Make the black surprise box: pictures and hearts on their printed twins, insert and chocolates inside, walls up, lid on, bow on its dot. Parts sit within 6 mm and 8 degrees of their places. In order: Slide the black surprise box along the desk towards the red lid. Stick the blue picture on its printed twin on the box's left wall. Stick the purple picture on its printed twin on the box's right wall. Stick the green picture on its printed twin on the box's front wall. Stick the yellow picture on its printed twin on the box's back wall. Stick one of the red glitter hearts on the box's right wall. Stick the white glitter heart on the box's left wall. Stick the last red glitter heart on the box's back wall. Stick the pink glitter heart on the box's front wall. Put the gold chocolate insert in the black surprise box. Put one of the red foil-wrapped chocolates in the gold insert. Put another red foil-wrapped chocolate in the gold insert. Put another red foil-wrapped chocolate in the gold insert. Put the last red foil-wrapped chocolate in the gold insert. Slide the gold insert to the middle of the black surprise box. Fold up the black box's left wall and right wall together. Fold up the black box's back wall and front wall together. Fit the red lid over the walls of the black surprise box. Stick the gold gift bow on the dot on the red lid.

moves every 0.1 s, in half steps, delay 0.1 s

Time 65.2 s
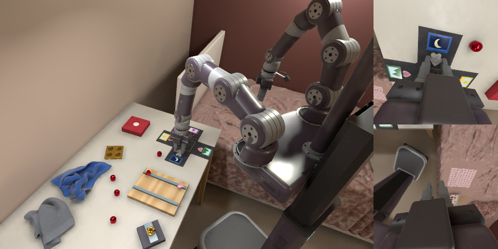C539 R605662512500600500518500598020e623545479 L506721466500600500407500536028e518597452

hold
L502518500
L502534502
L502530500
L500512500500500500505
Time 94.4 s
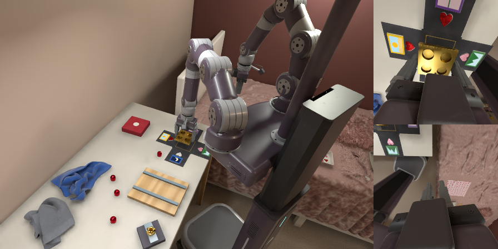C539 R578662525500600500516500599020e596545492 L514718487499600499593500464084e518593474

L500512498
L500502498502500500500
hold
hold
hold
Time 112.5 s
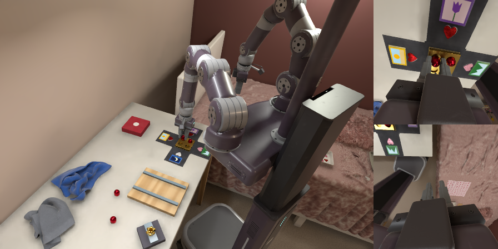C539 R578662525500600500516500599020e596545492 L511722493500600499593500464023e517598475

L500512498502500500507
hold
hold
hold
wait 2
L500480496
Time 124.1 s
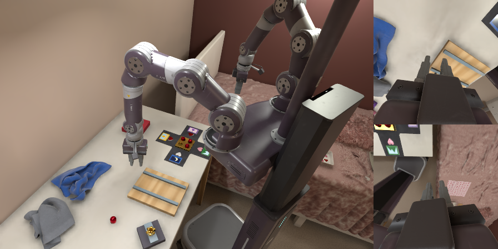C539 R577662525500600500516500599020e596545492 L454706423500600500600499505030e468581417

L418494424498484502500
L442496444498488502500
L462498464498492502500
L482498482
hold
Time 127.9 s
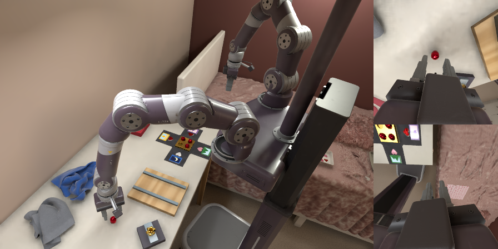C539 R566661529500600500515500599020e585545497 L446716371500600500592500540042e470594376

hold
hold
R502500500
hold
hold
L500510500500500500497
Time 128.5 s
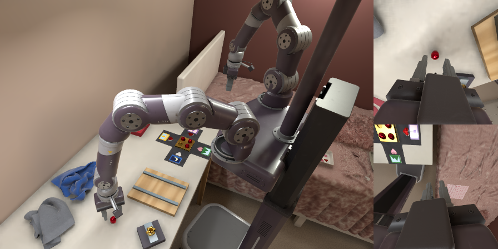C539 R566661530500600500515500599020e585545497 L446716371500600500592500540042e470594376

L500522498500500500496
L500534498
L502538500500500502497
L502528500
L502514500500500500497
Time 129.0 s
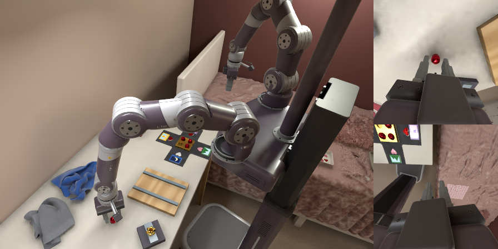C539 R566661529500600500515500599020e585545497 L446723371500600500592500540035e469601376

hold
L504500500500500500497
hold
L502498500500500500497
hold
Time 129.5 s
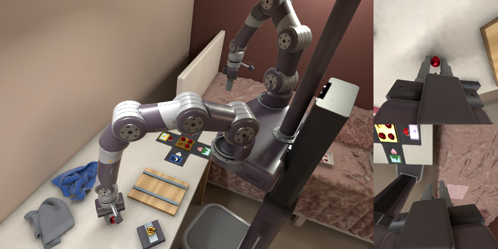C539 R566661529500600500515500599020e585545497 L445725371500600500592500540026e469602376

L502496500500500502497
hold
hold
L502480502
L504458506
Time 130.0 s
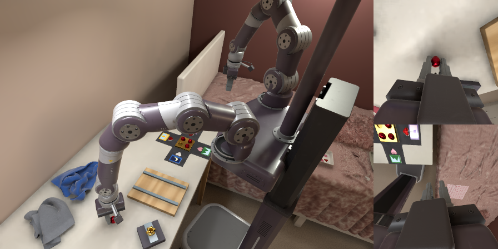C539 R566661529500600500515500599020e585545497 L446724371499600500592501540023e469601376

L514432524500504500500
L530422550500510498500
L548442582500516498500
L562476608500522500500
L568496620500524500500
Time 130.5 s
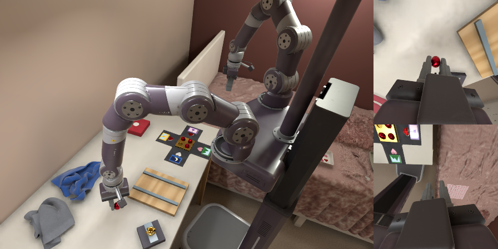C539 R566661529501600500515500599020e585545497 L454710387499600499595501531023e472585388

L570500620500526498500
L570500620502526498500
L572500620502524500500
L574500620500524500500
L574500620500524500500
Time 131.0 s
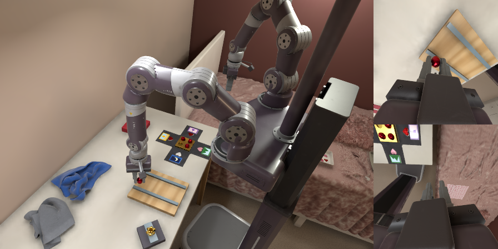C539 R566661530501600500515500599020e585545497 L469710415500600500599500511023e478583416

L572500620500526500500
L570500620500526500500
L568500618500524500500
L566500620500524500500
L564498622500526500500
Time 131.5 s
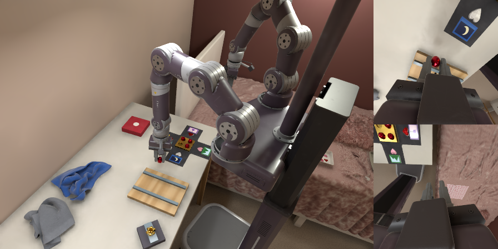C539 R566661530500600500515500599020e585545497 L487710445499600500599501490023e495584444

L564498626500526500500
L562498626500524500500
L564502620500524502500
L556516594502520500500
L540528568502514498500
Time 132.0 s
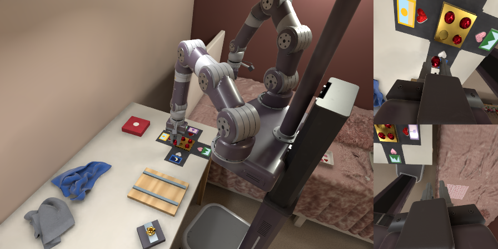C539 R566661530500600500515500599020e585545497 L504711476499600499595501468023e514588460

L522530536502508498500
L508524512
L502512500
hold
hold
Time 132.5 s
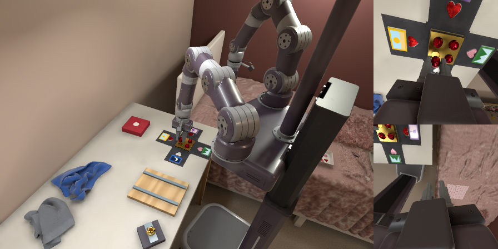C539 R566661530500600500515500599020e585545497 L507716483500600499593500464023e517593463

hold
hold
hold
L500500498
hold
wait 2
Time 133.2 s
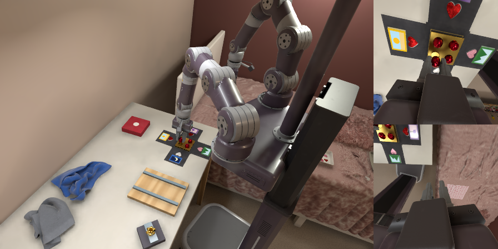C539 R566661530500600500515500599020e585545497 L507717483500600500593500464023e517594463

hold
hold
L498498496
hold
L500498496
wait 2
L500510498
L498522496
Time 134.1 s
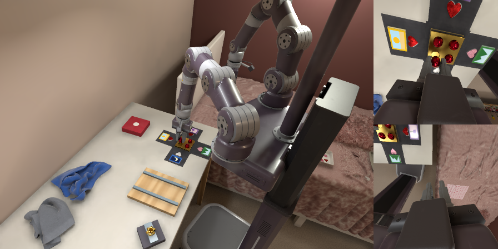C539 R566661530500600500515500599020e585545497 L507717483500600500593500464023e516594463

L498530494
L498528496
L500522496
L500510500502500500507
L502504498
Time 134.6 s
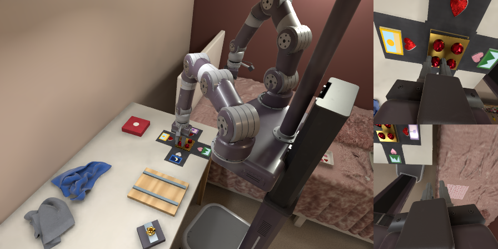C539 R566661530500600500515500599020e585545497 L507724483500600500593500464030e516600463

hold
hold
L500498498
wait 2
L502482498
L506466500500500500540
L520460506500498500540
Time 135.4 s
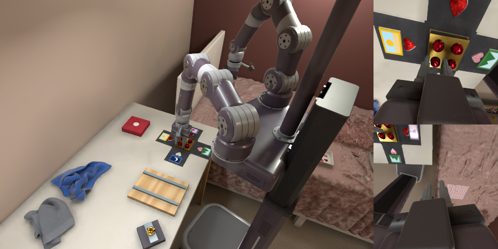C539 R566661530500600500515500599020e585545497 L507722483500600500593500464030e516597463

L532464512500498500540
L532476512500500500525
L522490508500500500500
hold
hold
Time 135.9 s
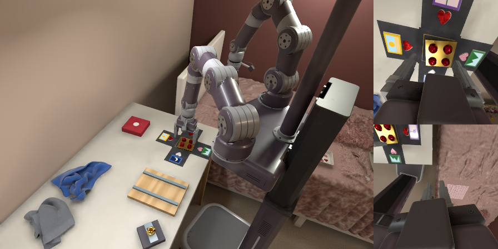C539 R566661530500600500515500599020e585545497 L513716486500600500594500465094e521593464

hold
L502498498
hold
hold
hold
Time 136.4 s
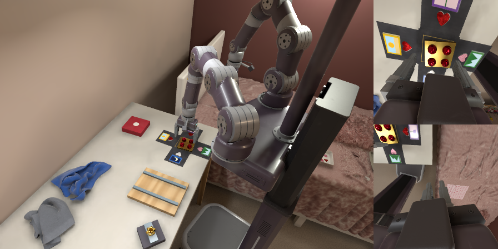C539 R566661530500600500515500599020e585545497 L514716486500600500594500465094e521593464

L506512496500492500500
L512528494500484500500
L514544492500484500500
L510548494500488500500
L504534496
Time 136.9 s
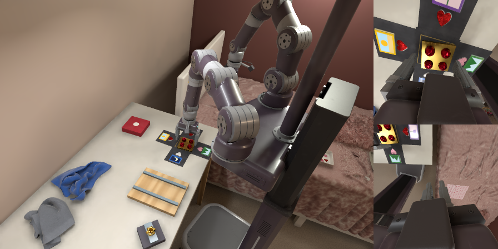C539 R566661530500600500515500599020e585545497 L516723485500600499596500473094e522600466

L502516498
hold
hold
L500498498
L500498498500500500488
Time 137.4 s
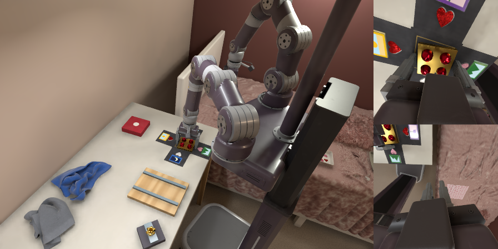C539 R566661530500600500515500599020e585545497 L516726485500600500597500475094e523603466

hold
hold
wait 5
L500496498
L498494500502502500500
L492494506502512500500
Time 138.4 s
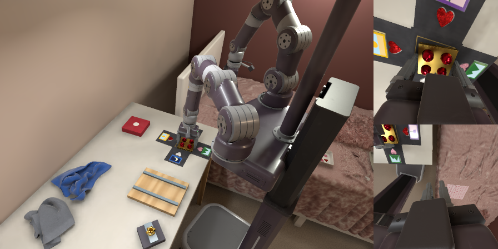C539 R566661530500600500515500599020e585545497 L516726485500600500597500475084e522602466

L488498512500524500500
L490500510500520500500
L496502502
L500502498
L502500498500500500510
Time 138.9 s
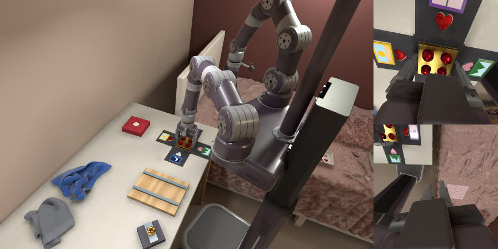C539 R566661530500600500515500599020e585545497 L514726487500600500593500463084e521603466

hold
L500498498
hold
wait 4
R490514496500490500500 L500486496
R476532496500476500540 L498470492
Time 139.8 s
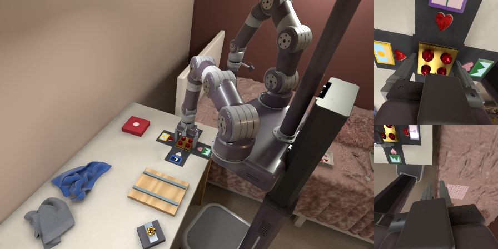C539 R566662530500600500514500599020e584546498 L514726487500600500593500463094e521602466

R456560498502454500540 L490454472
R440584496502434502540 L480446448
R430600494500422502535 L470456422
R424606494500418502500 L464474404
R424608496500418502500 L460486394
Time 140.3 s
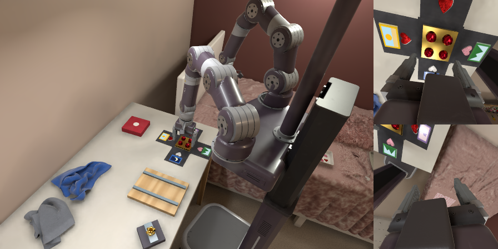C539 R552682530501600499464501593094e567563509 L509715475500600500593500463094e514590460

R424608496502418502500 L460492392
R426606494502420502500 L460498396
R430604494502424504500 L464506404
R446594496500440504500 L472516426
R464576498500462502500 L484522454
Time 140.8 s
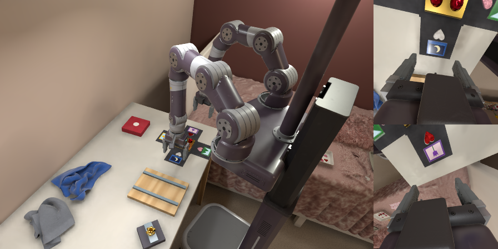C539 R532712529501600500410501544094e550589513 L499716448500600501593500463094e499589448

R484550500502480502500 L494522476
R496528500 L500516490
R500510500 L500508498
hold
hold
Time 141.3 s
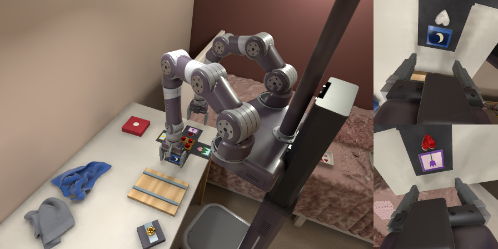C539 R530720529500600500407500536094e548596513 L498720445500600500593500463094e496593447

hold
hold
hold
R502498498
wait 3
R500510496500496500474 L500508500500504500474
R500522496498492500500 L500520500500508500500
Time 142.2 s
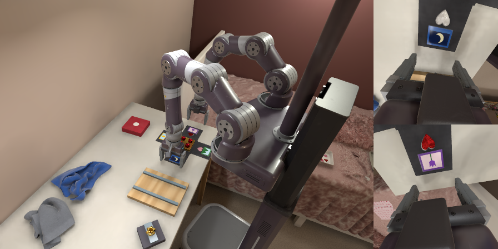C539 R530720529500600500406500535079e548597513 L497720445500600500593500463076e496594448

R500534496498492500500 L500530502500508500500
R500536496500494500500 L500534502500506500500
R500528496500496500500 L500526500500506498500
R500514496500496500500 L502516500
R500504492 L504506506
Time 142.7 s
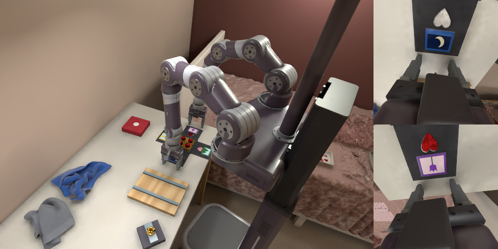C539 R530728528500600499405501531068e547604513 L497727446501600500590499457068e496600448

R498504486 L506504512
R498504486 L506504512
hold
L502504506500504498500
hold
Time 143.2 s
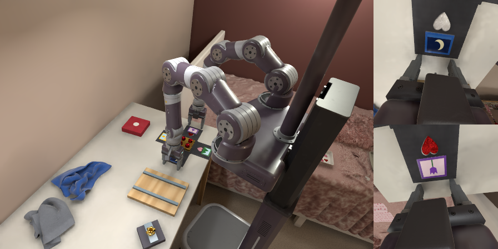C539 R529728527500600500405500531068e546604513 L498727447500600499591500459068e497601449

hold
R500502492500498502500 L502500504504504502500
R500498492500498506500 L502498504504504506500
R500496492502496510500 L502496504506504508500
R500496492502498512500 L502496504506502510500
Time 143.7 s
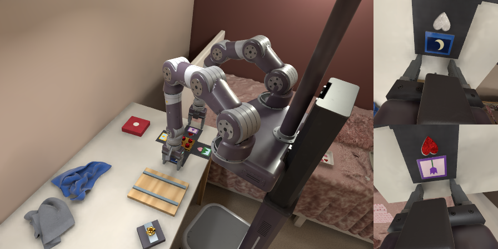C539 R529727527497600501405497531068e547603513 L498727447497600500591503459068e498600450

R500498490502506508500 L504496506506496508500
R502500488500514502500 L504498508504488502500
R502502490498518500500 L504500506504484500500
R500502496496516498500 L502500502502484498500
R500500494494510492500 L502500502500490492500
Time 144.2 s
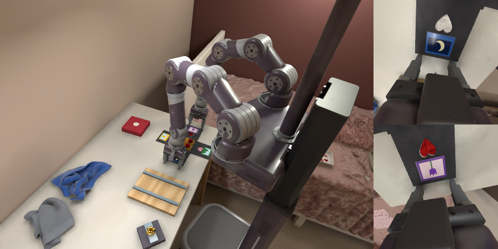C539 R529727526493600504409492540068e547602513 L499726447493600502594507467068e499600451

R500498492492504488500e486500506 L500498506498496486500e482498498
R498492490494496490500 L498490510498506490500
R494486488498490496500 L500484510502508496500
R480484490498484500500 L506484502502498500500
R462486492498482500500 L510486494502484500500
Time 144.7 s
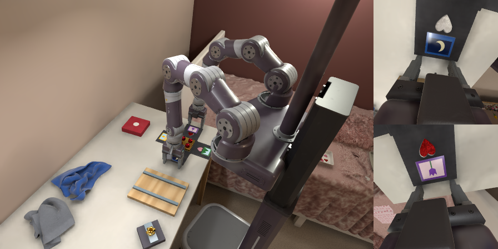C539 R529725526500600501407500536068e544601512 L499725447500600499594500465068e497598450

R442488492498476500500 L514486490502474500500
R428490492498470502500 L516488488504470500500
R420490488498466502500 L518488488504466500500
R420490484498464502500 L518488490502466500500
R422490480498466502500 L518488494502466500500
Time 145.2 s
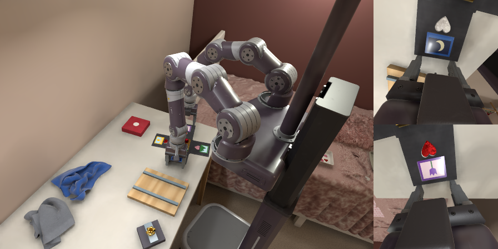C539 R512722526501600501401501511068e538603507 L503722443500600499600500490068e499595450

R424490478498466502500 L518488498502466500500
R434490478498470502500 L514488502502470500500
R450488478498478502500 L510486506502478500500
R476482476498488502500 L504478512502488500500
R494472476 L498468520
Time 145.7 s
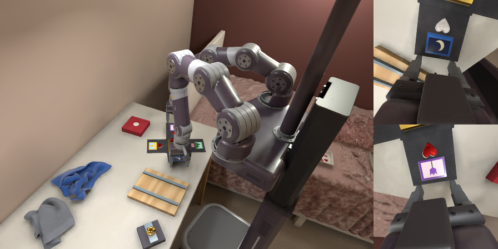C539 R495719522501600500401501486068e533606502 L507719442500600499599501515068e502592451

R504468472 L496464526
R506468470 L494462532
R508470466 L492464540
R508470464 L492464544504500500500
R508470462496500500500 L494468550510500500500
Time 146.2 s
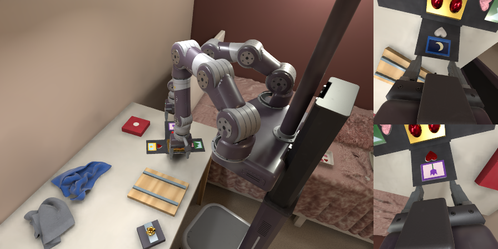C539 R496710514500600500401500485068e533596498 L505709451500600500599500516068e506582452

R508472458492500500500 L494474552514500502500
R508476454488500498500 L492482556518500502500
R510482452486500498500 L492488558518500502500
R510490450484500496500e490486494 L492498558522500504500e502500502
R508494452484500498500 L492508558526500504500
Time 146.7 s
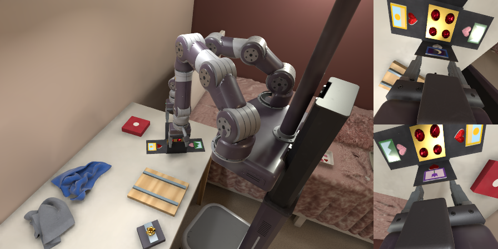C539 R498706504501600492401500485068e533590494 L503705464498599513599500516068e508579452

R508500454484500498500 L494516550528500504500
R508504458484500498500 L494520542526500504500
R506506466484500498500 L496520534522500504500
R504506474484500498500 L496518526518500504500
R504504484 L498510514512500502500
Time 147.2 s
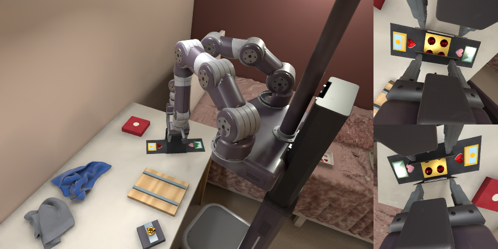C539 R499706494503597478401500485068e531591494 L501709476494594534599500516068e507587454

hold
hold
hold
hold
hold
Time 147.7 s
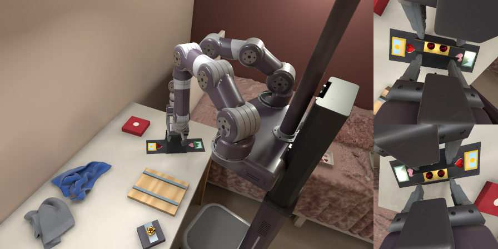C539 R499707492504597475401500485068e531592494 L501710477494593537599500516068e506588454

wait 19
L502498500
hold
hold
L502500500
hold
L502498498
R500496512502500500500 L504490486492500500500
R498494528508500500500 L506482470480500498500
R492494558518500504500 L510474442466500494500
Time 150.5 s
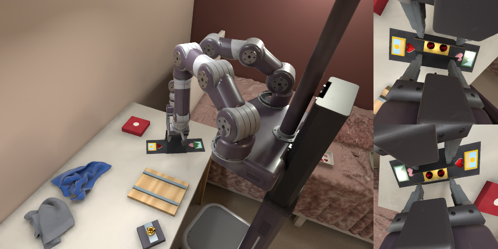C539 R499707494504597476401500485068e532592495 L501709476494594533599500516068e507585454

R488494582530500506500 L514470414454500492500
R488478586532500504500 L516464402456500494500
R490456572528500504500e506488504 L516458406466500496500e504454478
R496448530518500502500 L510454448480500498500e508456480
R504452486e506456482 L502454500490500498500e520462482
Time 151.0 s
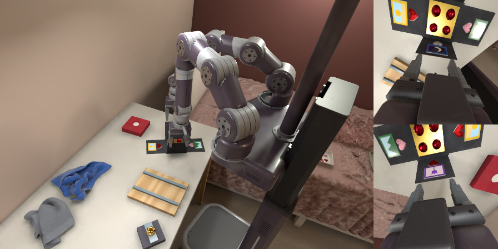C539 R496701513500600498401500485068e535586496 L505701455499600502599500516068e509573449

R508468470e498462482 L498466524e516480488
R506482478 L498480522e512488496
R502492488e500496494 L498490512e502494502
Re500498498 Le500498500
L502498500
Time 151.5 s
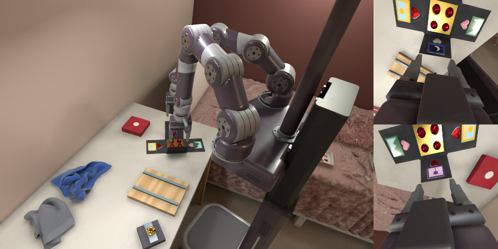C539 R497695508500600500401500485068e535581493 L504694459500600500599500516068e512569448

hold
hold
hold
R518500492500514500500 L484500504500514500500
R540502484502534500526 L464504510500534500526
